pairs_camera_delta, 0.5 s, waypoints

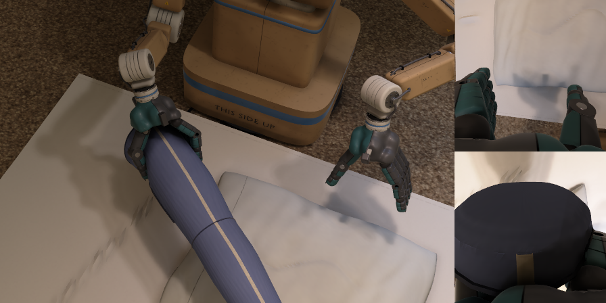R -154 20 1623, 25 86 44, 84 -41 34, 106, tips 0 -69 180, 43 63 184, 14 63 184, -14 63 184, -43 63 184. L 366 89 1605, 1 85 53, -92 -20 34, 156, tips 0 97 180, 43 -93 183, 14 -93 183, -14 -93 183, -43 -93 183. Camera 1673, 5 -57 -82

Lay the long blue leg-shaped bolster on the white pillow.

R: position x=+87 y=+63 z=-39 rotation rx=-0.2 ry=-11.0 rz=-17.2 grip=-15 thumb thumb_x=+0 thumb_y=+30 thumb_z=-1 index index_x=+0 index_y=-16 index_z=+0 middle middle_x=+0 middle_y=-16 middle_z=+0 ring ring_x=+0 ring_y=-16 ring_z=+0 little little_x=+0 little_y=-16 little_z=+0 | L: position x=+0 y=+0 z=+0
